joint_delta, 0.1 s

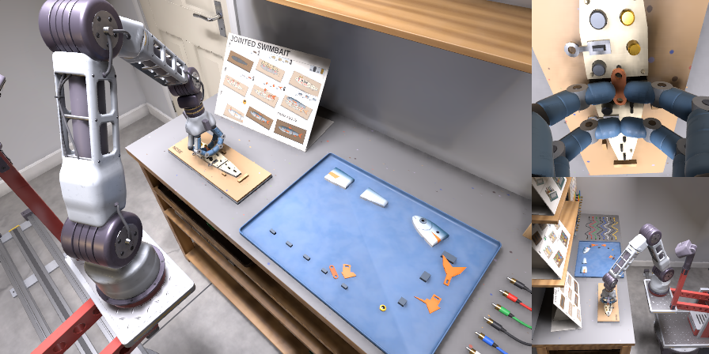R joints -28 23 118 -13 44 40, 726 176 41, 0 -18 -98, 100 -4 1, 7, tips 18 -11 131, 18 11 131, -18 6 130, -18 -7 130. Torso joints 303. Base. Camera 290 -616 806, 44 54 -72, 70 -71 -9

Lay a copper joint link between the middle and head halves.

R500503501499496501493t500503498i500496498m500498499r500501499
